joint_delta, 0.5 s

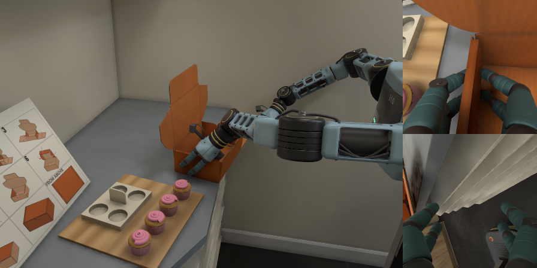R joints 67 88 -101 91 -29 37 -99, 460 -397 827, 47 56 -68, -34 -59 -73, 92, tips 18 -54 131, 19 54 131, -19 54 131, -19 -54 131. L joints 89 10 -109 72 -127 62 -16, 647 33 892, 63 8 -77, -5 -99 -14, 7, tips 19 22 130, 19 -1 131, -19 -1 130, -19 25 129. Torso joints 682. Base. Camera 409 899 1463, 20 -87 -45, -97 -24 3

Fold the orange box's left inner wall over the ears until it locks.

R500501500502501499499501t500500500i500499500m500500500r500500500 L499502499502493494505528t500505501i500476500m500473500r500510501 B500500500
